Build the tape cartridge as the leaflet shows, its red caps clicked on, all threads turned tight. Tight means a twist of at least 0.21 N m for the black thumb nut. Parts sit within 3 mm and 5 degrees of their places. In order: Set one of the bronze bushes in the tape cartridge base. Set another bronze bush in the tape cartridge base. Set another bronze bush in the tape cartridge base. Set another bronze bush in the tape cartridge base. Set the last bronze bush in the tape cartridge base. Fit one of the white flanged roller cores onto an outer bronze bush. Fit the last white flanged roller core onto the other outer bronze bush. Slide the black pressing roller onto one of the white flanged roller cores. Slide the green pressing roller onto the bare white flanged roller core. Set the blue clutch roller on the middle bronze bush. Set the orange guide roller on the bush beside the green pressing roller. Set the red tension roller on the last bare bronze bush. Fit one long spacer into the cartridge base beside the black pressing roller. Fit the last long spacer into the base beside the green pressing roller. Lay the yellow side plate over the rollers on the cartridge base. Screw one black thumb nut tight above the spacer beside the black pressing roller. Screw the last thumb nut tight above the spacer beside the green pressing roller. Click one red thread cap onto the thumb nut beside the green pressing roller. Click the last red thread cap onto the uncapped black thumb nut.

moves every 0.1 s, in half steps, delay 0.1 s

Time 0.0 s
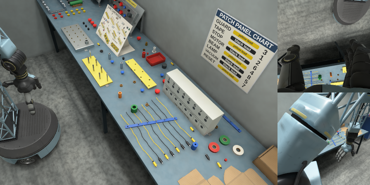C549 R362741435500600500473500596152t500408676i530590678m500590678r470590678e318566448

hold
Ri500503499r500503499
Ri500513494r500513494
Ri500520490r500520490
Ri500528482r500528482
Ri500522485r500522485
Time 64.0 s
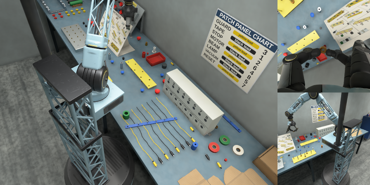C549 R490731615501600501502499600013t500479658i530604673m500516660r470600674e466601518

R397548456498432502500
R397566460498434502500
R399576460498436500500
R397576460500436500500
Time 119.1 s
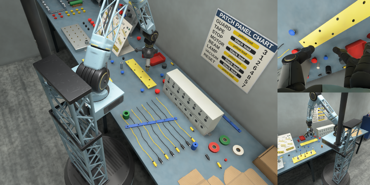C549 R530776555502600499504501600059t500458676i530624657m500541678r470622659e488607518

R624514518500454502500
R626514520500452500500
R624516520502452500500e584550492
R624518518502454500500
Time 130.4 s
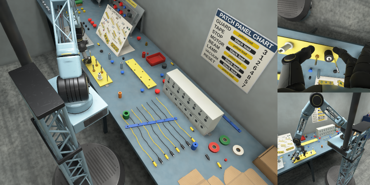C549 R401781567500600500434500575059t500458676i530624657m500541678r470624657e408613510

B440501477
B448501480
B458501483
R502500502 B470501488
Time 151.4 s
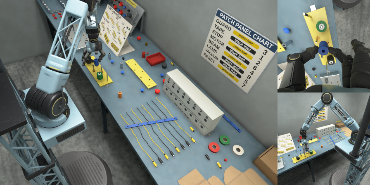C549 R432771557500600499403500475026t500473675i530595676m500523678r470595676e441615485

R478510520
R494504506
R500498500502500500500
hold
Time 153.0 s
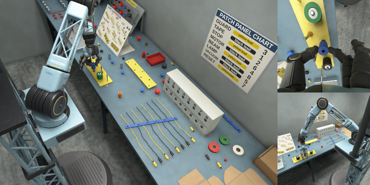C549 R423787563500600500404501470026t500473675i530595676m500523678r470595676e438626496

R500518498t500507498m500490497
Rt500502499m500497499
R500504498t500499500m500501500
R500502500
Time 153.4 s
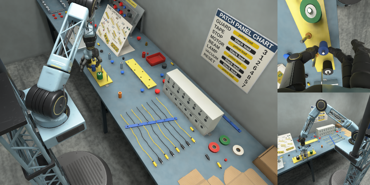C549 R423792563500600501404501471027t500473675i530595676m500523678r470595676e438629498

Rt500499500m500501500
Rt500499500m500501500
Rt500497500m500503500
Rt500492500i500510495m500509500r500510495
Rt500492500i500517491m500509500r500517491
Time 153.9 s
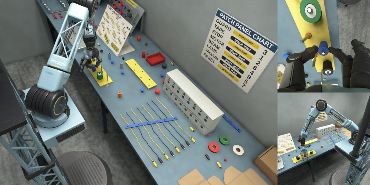C549 R423793564501600501404501470031t500471675i530595676m500525678r470595676e437629498

Rt500494500i500517490r500520488
Rt500498500i500516489r500516489
R500492500i500513490r500513490
R500480500i500512491r500510492
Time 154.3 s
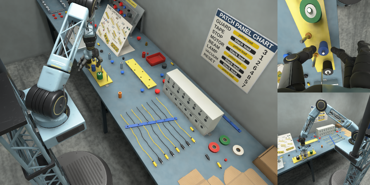C549 R423793564501600501404501470047t500463676i530612667m500534678r470614666e438629498

R500466498
R504456494t500501500i500504496m500498500r500504497
R518444482500504500500m500499500
R537436463500508500500t500503500i500499500m500495499r500499501
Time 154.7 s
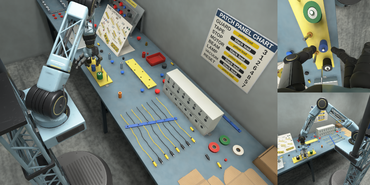C549 R423788563501600501404501470047t500463676i530624658m500534678r470623658e438625495

R559442437500512502500t500501500i500501499m500499500r500500499
R574452417498516502500r500500499
R584462410498518500500t500503499i500500501m500495499r500499500e531444431
R584468410498518500500t500501500i500501500m500499500r500501499e527448432
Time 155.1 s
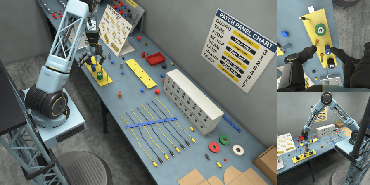C549 R434775551500600501402500478043t500465675i530624657m500532678r470623658e443613483

R584486408498518500500m500499500r500501500
R588506406498520500500t500504500i500498502m500494499r500499501
R588524408498520500500t500500501i500499500m500500501r500500501
R586530410500518500500t500501500m500498500
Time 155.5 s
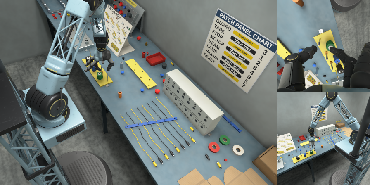C549 R451772532500600501400500492039t500467675i530624657m500529677r470625657e450605470

R586534410500518500500i500502498m500503501
R584536410500518500500i500505496
R578536415498516500500i500505496
R567534425500514500500
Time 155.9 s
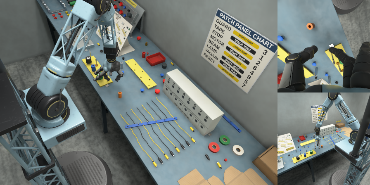C549 R466778516500600501400500503037t500468675i530620661m500528678r470625657e459605464

R553530441500512500500m500501500
R539522459500508498500
R518512480
hold
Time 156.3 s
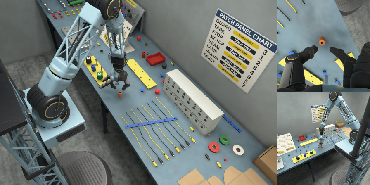C549 R480785500500600501401500513038t500468675i530623658m500530678r470624657e468608460

R500500500498500500500
hold
hold
R498516500
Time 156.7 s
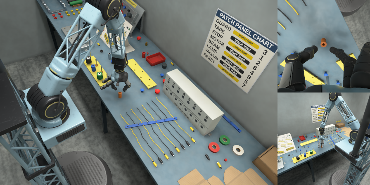C549 R480785500500600500401500514039t500468675i530623658m500530678r470624657e468608460

R498534500
R500550500
R502552502t500501500m500498500
R500540498t500504500m500495500
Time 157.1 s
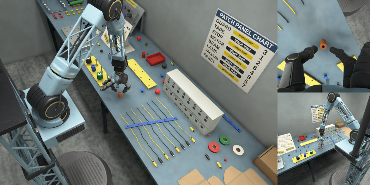C549 R480791500500600500401500514039t500468675i530623658m500530678r470624657e469613465

R500524500
R500510500m500495500
Rt500504500m500495500
Rm500495500
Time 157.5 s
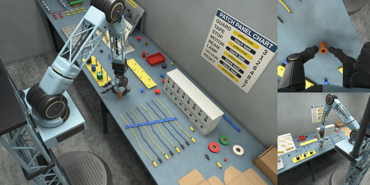C549 R480797500500600500401500514031t500471675i530623658m500525678r470624657e470617469

Rt500504500m500495500
Rt500504500m500495500
Rm500495500
R500498500t500501500i500501499m500497499
R500492500t500504499i500499501m500492497r500497503
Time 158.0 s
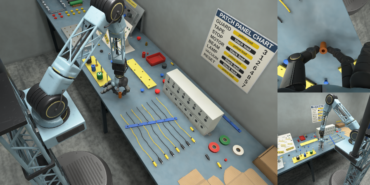C549 R480797500500600500401500514022t500475676i530623658m500520679r470624657e470617470

R500484498t500508497i500494505m500487494r500493506
R500472498t500509497i500491507m500486494r500493506
R500460500t500510497i500491507m500486495r500492506
R500444500i500492506r500492506e487460462
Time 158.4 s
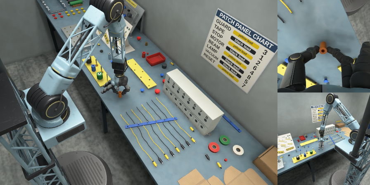C549 R480794500500600500401500514020t500475675i530618662m500518677r470619662e469615467

R496436506i500492505r500492506e483454458
R479432530500492502500i500492505r500492505e475458468
R461436557500484502500i500492505r500492505e468468483
R444440583500478500500i500492505r500494504e462476499
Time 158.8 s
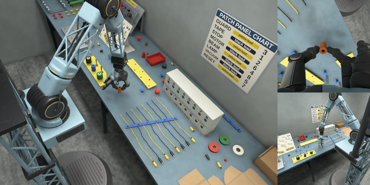C549 R480784500501600500401500513019t500476675i530609669m500519678r470612668e466606460

R436444593500476500500i500493504r500493504
R434446593500474500500
R434448593500474500500r500497501
R432456597500474500500i500498501r500497501
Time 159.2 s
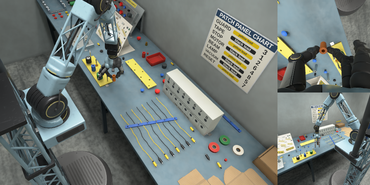C549 R467770520500600500400500495019t500476675i530600674m500519678r470602674e458602461

R430472599500474500500r500497501
R432498599500474500500r500495502
R432522597500474502500
R436536591502476502500
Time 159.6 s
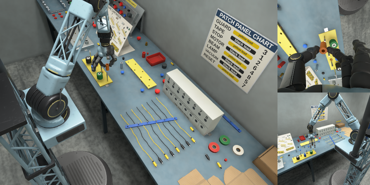C549 R453764540501600500403500476019t500476675i530599675m500519678r470598675e453605468

R445540581502478500500
R457536561502482500500
R469528543502488500500
R486516522502494500500
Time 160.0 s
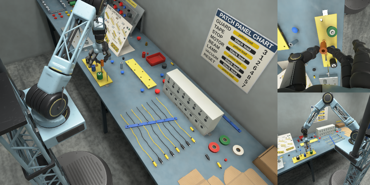C549 R442772557500600499408500461019t500476675i530598675m500519678r470596676e452616482

hold
hold
hold
hold
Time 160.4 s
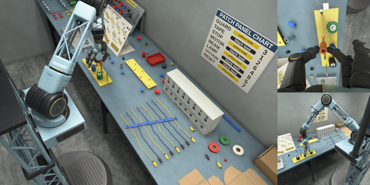C549 R440774560500600500409500458019t500476675i530598675m500519678r470596676e451619484

hold
R500510500
R500520502
R500526502
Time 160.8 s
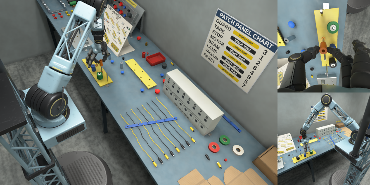C549 R440775560500600500409500459019t500476675i530598675m500519678r470596676e451619484

R500522500
R500522498
R500526498
R500536500
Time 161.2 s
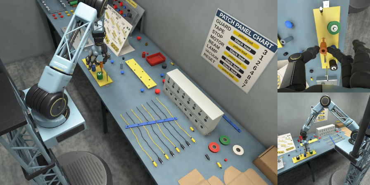C549 R440780560500600500409500459019t500476675i530598675m500519678r470596676e451622487

R500544500e492526524
R500548498
R500544500
R500532500
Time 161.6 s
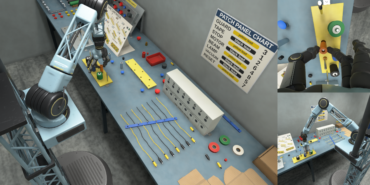C549 R440789560500600500409500459019t500476675i530598675m500519678r470596676e451627491

R500516500t500506498i500499500m500489496
R500506498t500502499m500496499
R500504498t500499500i500501500m500501500
Ri500501500
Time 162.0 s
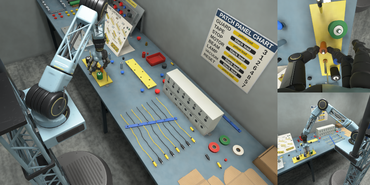C549 R440793560500600500409500459020t500475675i530597675m500519678r470596676e451630493

Rt500499500m500501500
Rt500499500
Rt500497500m500503500
Rt500492500i500508495m500509500r500510495
Rt500491500i500514491m500510500r500517491
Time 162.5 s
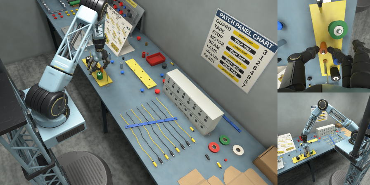C549 R440793560500600500409500459024t500474675i530599675m500521678r470596676e450630494

Rt500495500i500515490m500507500r500517490
Rt500499500i500516489r500516489
R500492500i500513490r500513490
R500484500i500510492r500511492
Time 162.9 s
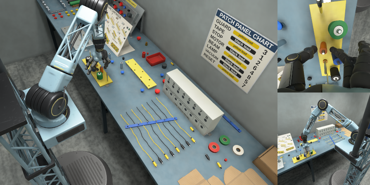C549 R440793560500600500409500459040t500467676i530614665m500530678r470613666e450630494

R500470500
R500460500t500499500i500503497m500501500
R502452500t500498500m500502500r500501499
R500452498i500501499
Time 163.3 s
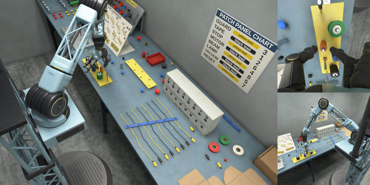C549 R440788560500600500409500459039t500467676i530623658m500530678r470623659e450627491

R500468500
R500486500
hold
hold
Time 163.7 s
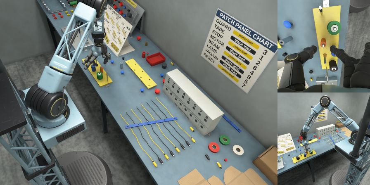C549 R440781560500600500409500459043t500466676i530625657m500532678r470623659e451623488

hold
B506500500
B520500500
B536500501
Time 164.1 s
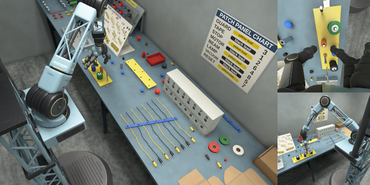C549 R441781561500600500409500459043t500466676i530625657m500532678r470623659e451623488

B549500501
B556500502
B558500501
B553500501
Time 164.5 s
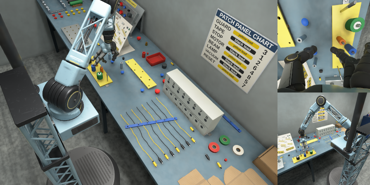C549 R458781573500600500409500459043t500466676i530625657m500532678r470623659e466623498

B542500501
B527500501
hold
hold
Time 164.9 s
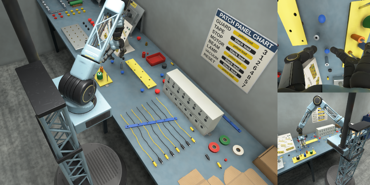C549 R470781582500600500409500458043t500466676i530624657m500532678r470623659e480623509

hold
hold
hold
hold
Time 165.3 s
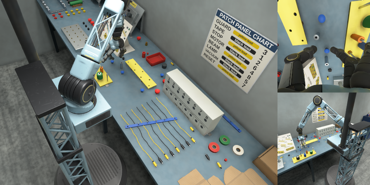C549 R469781582500600500409500458043t500466676i530624657m500532678r470623659e480623509

hold
hold
R518484512500502500500
R536466525500506500500
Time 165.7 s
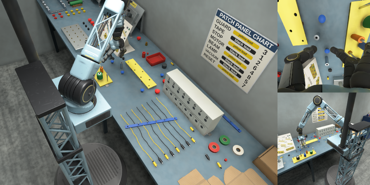C549 R470781582500600500409500459043t500466676i530624657m500532678r470623659e481623509

R557452539500510500500
R569446547500510500500
R579440555500512500500
R583438560500514500500
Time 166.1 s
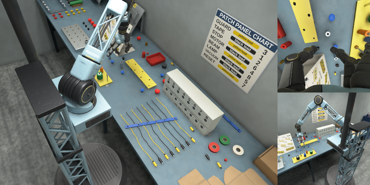C549 R480772589500600500407500464043t500466676i530624657m500532678r470623659e485622506

R585440560500514500500
R585442560500512500500
R585442562500514500500
R585440562500514498500
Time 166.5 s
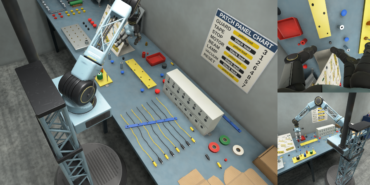C549 R500758602499600500404499474043t500466676i530624657m500532678r470623659e491626506

R587444562500514498500
R587446560502514498500
R583452558502514500500
R573468551500512500500
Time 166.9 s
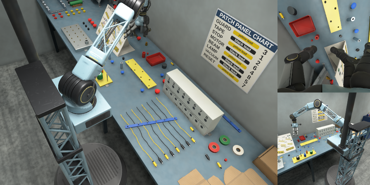C549 R515748613500600500402500482043t500466676i530624657m500532678r470623659e495633509

R543528533
R516594512
R500630500
R498630498502500498500
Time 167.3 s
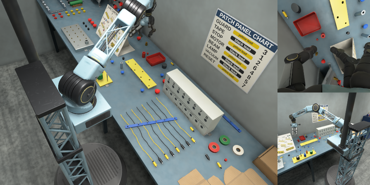C549 R525755620499600499401499488043t500466676i530624657m500532678r470623659e497646515

R498620498
R498606500
R498584500
R500562500
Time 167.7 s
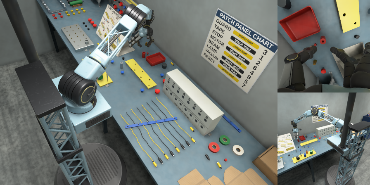C549 R525779620499600499401499488043t500466676i530624657m500532678r470623659e499658520

R500532498
R500512498
hold
hold
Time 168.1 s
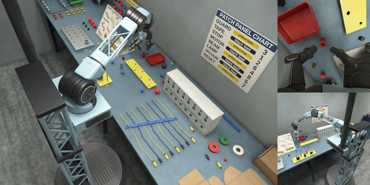C549 R525785620500600500401500488043t500466676i530624657m500532678r470623659e500663521

R504514498
R506532496
R504550496
R502552498t500501500m500498500
